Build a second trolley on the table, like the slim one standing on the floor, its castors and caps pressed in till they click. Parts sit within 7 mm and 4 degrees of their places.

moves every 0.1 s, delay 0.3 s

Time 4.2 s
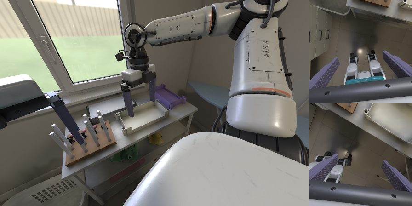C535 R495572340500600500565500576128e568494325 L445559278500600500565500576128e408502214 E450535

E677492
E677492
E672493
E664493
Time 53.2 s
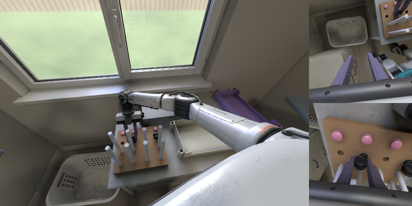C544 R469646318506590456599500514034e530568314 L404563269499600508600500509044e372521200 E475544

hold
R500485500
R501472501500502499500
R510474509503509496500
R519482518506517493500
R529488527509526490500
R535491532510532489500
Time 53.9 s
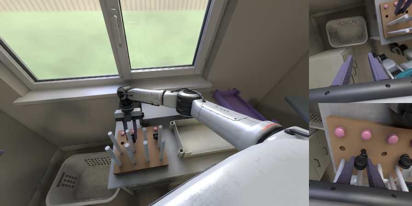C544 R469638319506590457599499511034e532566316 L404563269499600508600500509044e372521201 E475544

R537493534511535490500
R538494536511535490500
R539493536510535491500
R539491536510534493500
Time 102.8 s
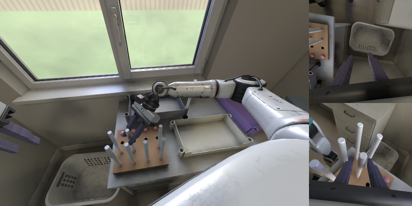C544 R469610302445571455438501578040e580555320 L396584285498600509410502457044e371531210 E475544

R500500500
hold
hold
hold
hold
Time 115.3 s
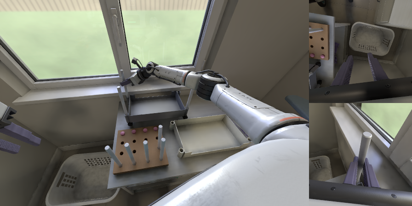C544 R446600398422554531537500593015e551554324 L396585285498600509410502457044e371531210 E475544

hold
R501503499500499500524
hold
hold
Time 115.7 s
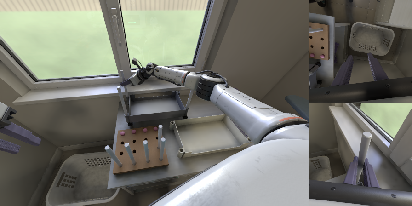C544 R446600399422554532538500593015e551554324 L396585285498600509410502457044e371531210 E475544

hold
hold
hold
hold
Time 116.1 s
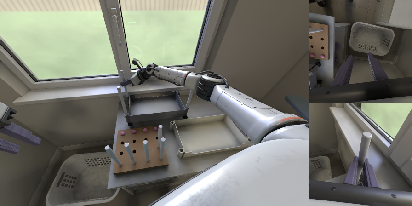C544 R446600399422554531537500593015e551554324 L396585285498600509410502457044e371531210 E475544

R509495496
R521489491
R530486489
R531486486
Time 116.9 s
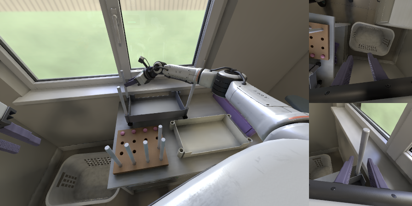C544 R457595394422554531537500593039e567550324 L396585285498600509410502457044e371531210 E475544

R527516455500486496500
R527515455500486497500
R528514455499486497500
R529513456499487496500
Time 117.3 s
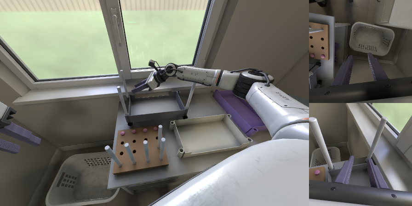C544 R470598377421558519523498597039e584550320 L396585285498600509410502457044e371531210 E475544

R530512457500487496500
R531511457500487497500
R531511457499487497500
R532511458499487497500
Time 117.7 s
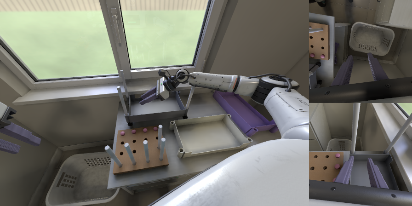C544 R483604358422562504504498600039e597551313 L396585285498600509410502457044e371531210 E475544

R533510459500487497500
R534509459500488496500
R534509459500488496500
R532509460499487497500
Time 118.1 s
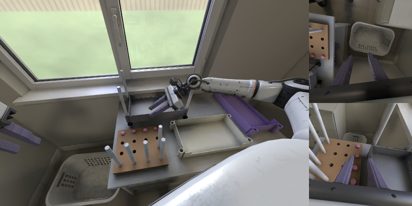C544 R495608341425565492487498599039e608550305 L396585285498600509410502457044e371531210 E475544

R523510465499489497500
R512510472500492498500
R504507483
hold
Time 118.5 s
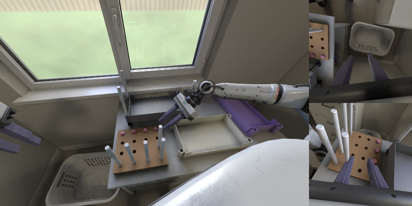C544 R511613321432569477467499594039e618546296 L396585285498600509410502457044e371531210 E475544

R500501500
hold
R499500500
R491504496499500499500
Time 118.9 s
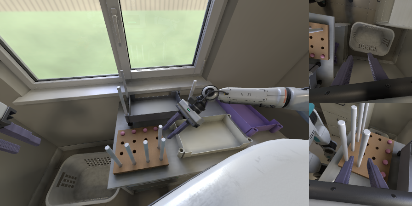C544 R515615313435571472460499592039e619545294 L396585285498600509410502457044e371531210 E475544

R480510491
R475513489e486509515
R476512489
R484507493
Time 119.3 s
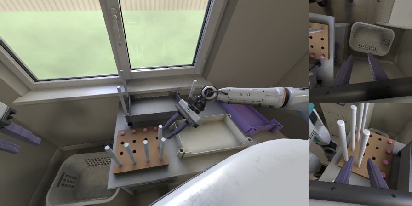C544 R513616312435571472460500592039e618546295 L396585285498600509410502457044e371531210 E475544

hold
hold
R500500500500500500461
R500500500
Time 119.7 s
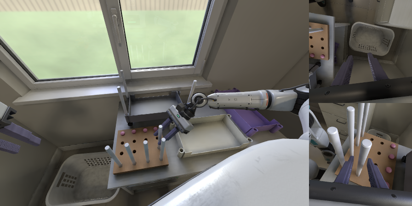C544 R504621308436571472460501592039e613550300 L396585285498600509410502457044e371531210 E475544

hold
hold
hold
hold
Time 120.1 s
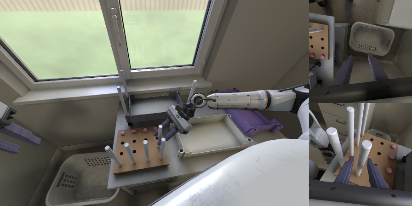C544 R503621308436571472460501592038e613550300 L396585285498600509410502457044e371531210 E475544

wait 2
R500485500
R500468501
R502457505500501500500
R504453511499503500500
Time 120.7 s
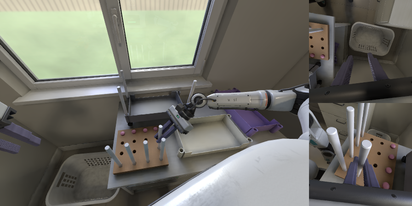C544 R503621308435571472460501592015e613550300 L396585285498600509410502457044e371531210 E475544

R508453520499507500500
R512456529500510500500
R515461536500512500500
R516465541499513499500
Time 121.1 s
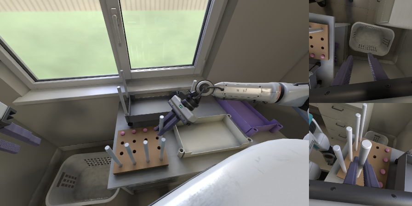C544 R504604311435571473463501593015e616545298 L396585285498600509410502457044e371531210 E475544

R518470545499513499500
R519475547500514499500
R520480549501514499500
R521483551501514499500
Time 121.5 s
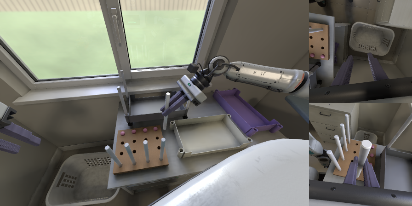C544 R511586326432572484479502598015e619540295 L396585285498600509410502457044e371531210 E475544

R522488552500514500500
R522491552500513500500
R523492552501513500500
R523493553502514500500e492497510
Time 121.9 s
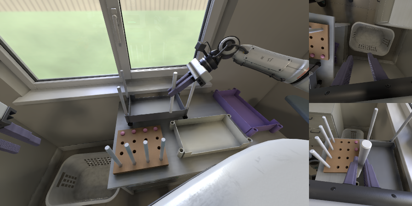C544 R520577347431573499500502600015e619539295 L396585285498600509410502457044e371531210 E475544

R523495553501514500500e491496512
R522497554501514500500
R521499555502516500500
R520501555502517500500
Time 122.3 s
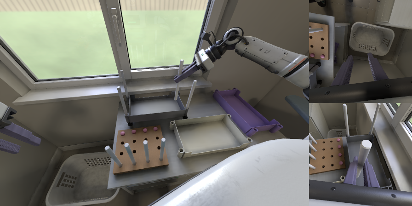C544 R530573370432572513520502598015e615539299 L396585285498600509410502457044e371531210 E475544

R519506555501517500500
R517511553501517500500
R513519542502514500500
R508522528502509500500
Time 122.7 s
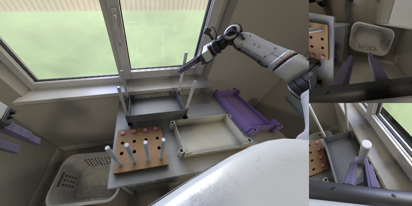C544 R540572394436572528542501591015e609539306 L396585285498600509410502457044e371531210 E475544

R504515514501505500500
R501506504
hold
hold
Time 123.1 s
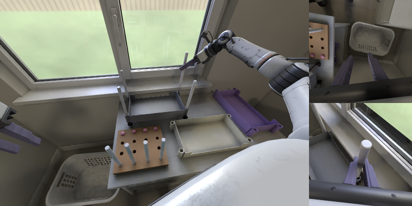C544 R546579412442571541559500581015e602540312 L396585285498600509410502457044e371531210 E475544

hold
hold
hold
R499499499
hold
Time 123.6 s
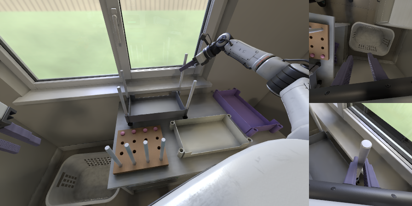C544 R546581413443571542560500580015e601541312 L396585285498600509410502457044e371531210 E475544

R500499500
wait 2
R500520500
R501537501
R501534501
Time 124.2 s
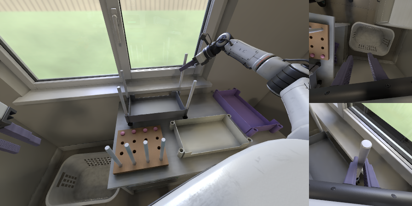C544 R546580413443571542560500580015e601541312 L396585285498600509410502457044e371531210 E475544

R501520500
R500515499
R500516500
R500517500
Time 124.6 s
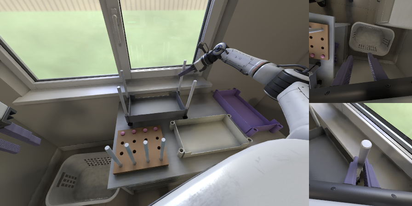C544 R546592413443571542560500580015e601545311 L396585285498600509410502457044e371531210 E475544

R500515500
R500509500
hold
hold
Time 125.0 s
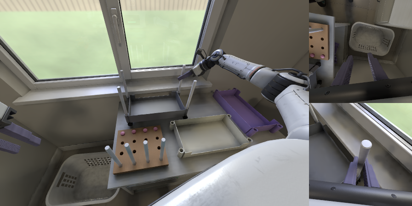C544 R546599413443571542560500580015e601547311 L396585285498600509410502457044e371531210 E475544

hold
hold
hold
hold
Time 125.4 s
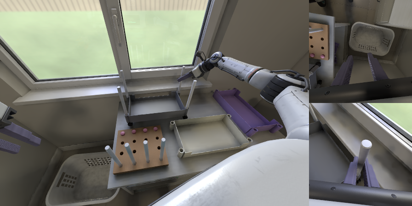C544 R546601413443571542560500580015e601548312 L396585285498600509410502457044e371531210 E475544

hold
hold
hold
hold
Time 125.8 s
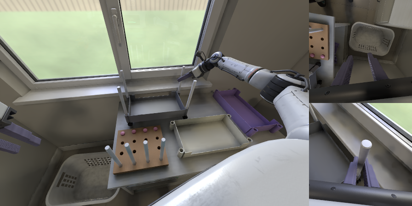C544 R546601413443570542560500580015e601548312 L396585285498600509410502457044e371531210 E475544

hold
hold
hold
hold
hold
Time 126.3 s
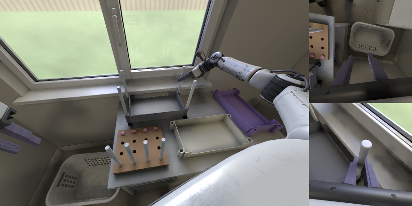C544 R546601413443571542560500580015e601548312 L396585285498600509410502457044e371531210 E475544

R500502500500500499524
hold
hold
hold
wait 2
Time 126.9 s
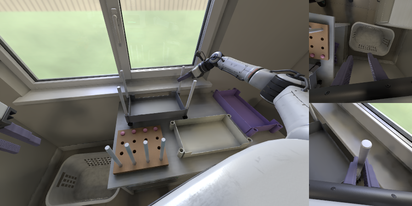C544 R546601413444571543560500580015e601548312 L396585285498600509410502457044e371531210 E475544

R505497496
R516492488
R525487482500500500489
R529486480499501500500
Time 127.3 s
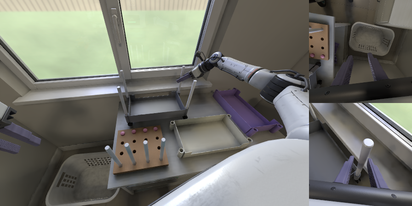C544 R546601413444571542560500580039e601548312 L396585285498600509410502457044e371531210 E475544

R533493481498504500500
R542505484496508498500
R549515486495511497500
R550521488494513497500
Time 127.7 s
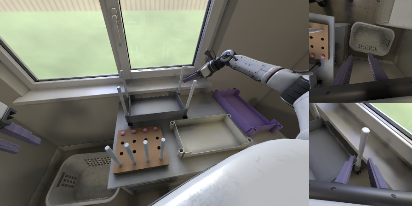C544 R557596406445571543561500579039e610545305 L396585285498600509410502457044e371531210 E475544

R550524489494514497500
R551524490494513497500
R552522489495513497500
R551522488495512496500
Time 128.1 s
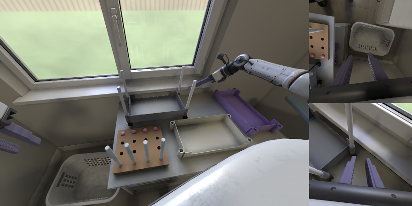C544 R578603399456577546574503567028e619543295 L396585285498600509410502457044e371531210 E475544

R551521488495512496500
R551521488495512497500
R551521488495512497500
R552521488494513496500
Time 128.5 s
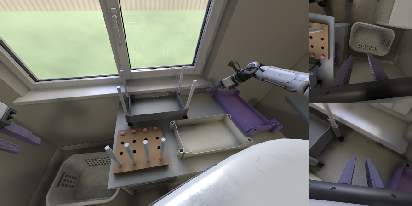C544 R601613394469582547586503551028e623541289 L396585285498600509410502457044e371531210 E475544

R552520487494514496500
R552520487494514496500
R547521488495513497500
R536523490496510497500
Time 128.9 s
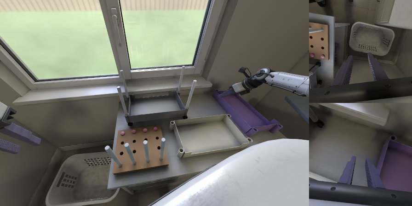C544 R621621389480587545593503536028e624541288 L396585285498600509410502457044e371531210 E475544

R523520494497507498500
R510510498
hold
R500500500500500499500
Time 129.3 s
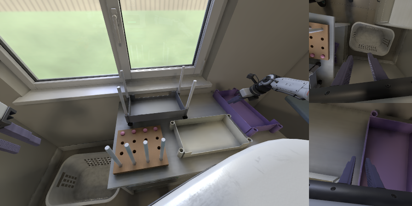C544 R642631384493591541599501516028e622544289 L396585285498600509410502457044e371531210 E475544

hold
R500500500
R500507500
R500523499
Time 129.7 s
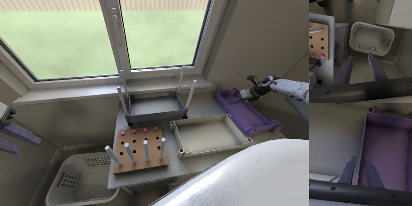C544 R643633383494591540599500515028e622545291 L396585285498600509410502457044e371531210 E475544

R499536499
R499538500
R500529500
R500513500
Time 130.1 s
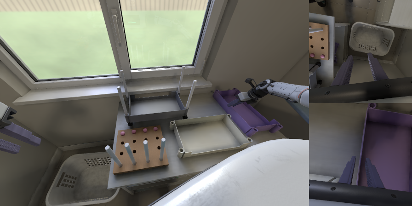C544 R643637383494591540599500515028e620547292 L396585285498600509410502457044e371531210 E475544

hold
R501499500
R501500500500500500472
hold
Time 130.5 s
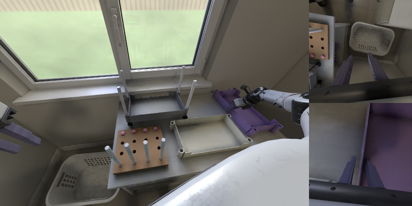C544 R643649383494591540599500515028e616555296 L396585285498600509410502457044e371531210 E475544

hold
hold
hold
hold
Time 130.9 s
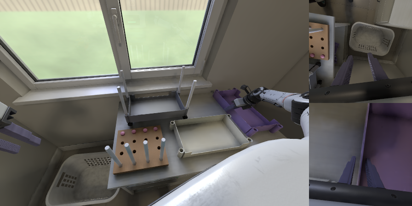C544 R643649383494591540599500515027e616555296 L396585285498600509410502457044e371531210 E475544

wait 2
R494487493500498500500
R488473485500496500500
R483460481501494500500
R477454482503491501500
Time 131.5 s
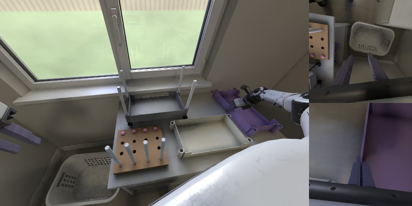C544 R643649383494591540599500515003e616555296 L396585285498600509410502457044e371531210 E475544

R474453486504490501500
R472453490505490501500e514476470
R470454494506490501500
R469454496506491502500
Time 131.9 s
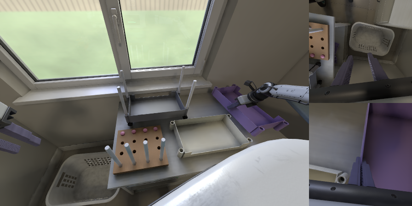C544 R636635376490590541597500523003e626539283 L396585285498600509410502457044e371531210 E475544

R469454498506491501500
R468454500507491501500
R468454501507491501500
R468455501506492500500e502495488
